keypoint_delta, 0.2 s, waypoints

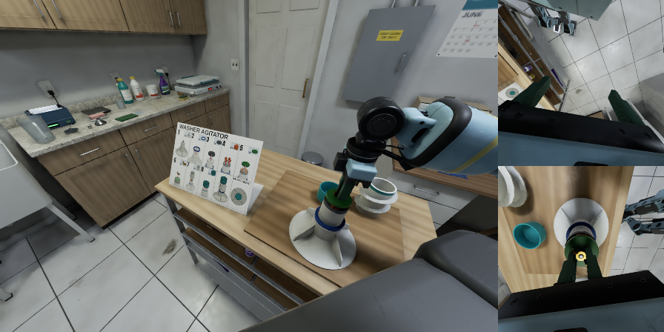R 254 331 318, 0 100 0, -31 0 -95, 18. L -332 140 16, 0 100 0, -96 0 -30, 110. Base. Head -17 37. Camera 564, 0 60 80, 100 0 0

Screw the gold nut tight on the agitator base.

R499500500520500476481501526 L500499500500501499500501499
